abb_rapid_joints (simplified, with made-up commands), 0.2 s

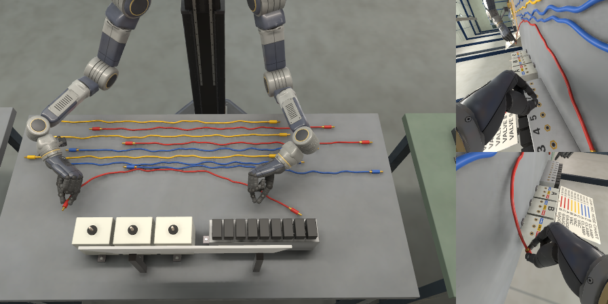R joints 52 39 -26 61 77 -66 -139, 632 -413 69, 84 -14 -52, 19 98 4, 1, tips 14 35 125, 16 58 126, 6 45 63, -10 43 56, -22 42 51. L joints 24 31 -13 72 67 -72 -136, 635 178 69, 83 -17 -53, 18 98 -4, 0, tips 15 -40 123, 17 -53 124, 7 -44 66, -10 -42 59, -21 -41 53. Torso joints 607. Base. Camera 1076 81 1202, -47 1 -88, 1 100 0
T_ROB_R: MoveAbsJ [52.1,39.1,-25.7,60.8,77.3,-66.4,-139.2], v10, fine, tool0;
T_ROB_R: g_MoveTo 0.9;
T_ROB_R: Set_thumb [14.0,35.4,124.7];
T_ROB_R: Set_index [15.8,57.6,126.1];
T_ROB_R: Set_middle [6.3,44.9,63.0];
T_ROB_R: Set_ring [-9.9,42.7,56.3];
T_ROB_R: Set_little [-21.8,41.6,51.1];
T_ROB_L: MoveAbsJ [24.0,30.6,-12.8,71.6,67.2,-71.8,-136.2], v10, fine, tool0;
T_ROB_L: g_MoveTo 0.0;
T_ROB_L: Set_thumb [15.4,-40.4,123.0];
T_ROB_L: Set_index [16.9,-53.2,124.5];
T_ROB_L: Set_middle [6.5,-44.0,66.4];
T_ROB_L: Set_ring [-9.8,-41.8,58.6];
T_ROB_L: Set_little [-21.3,-40.6,53.1];
Set_torso [606.8];
Set_base [0.0,0.0,0.0];

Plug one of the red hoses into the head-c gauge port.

T_ROB_R: MoveAbsJ [52.4,38.1,-25.7,62.1,76.0,-64.8,-137.2], v30, fine, tool0;
T_ROB_R: g_MoveTo 0.1;
T_ROB_R: Set_thumb [15.5,44.5,122.3];
T_ROB_R: Set_index [17.3,47.9,122.4];
T_ROB_R: Set_middle [6.1,44.8,63.4];
T_ROB_R: Set_ring [-10.7,42.5,56.4];
T_ROB_R: Set_little [-21.5,41.5,51.6];
T_ROB_L: MoveAbsJ [24.1,29.7,-12.6,72.5,66.3,-70.6,-134.9], v30, fine, tool0;
T_ROB_L: g_MoveTo 0.5;
T_ROB_L: Set_thumb [15.4,-41.4,124.0];
T_ROB_L: Set_index [16.9,-52.1,125.5];
T_ROB_L: Set_middle [5.7,-43.7,74.6];
T_ROB_L: Set_ring [-9.9,-40.7,65.8];
T_ROB_L: Set_little [-21.4,-38.6,59.5];
Set_base [-0.2,0.1,0.0];
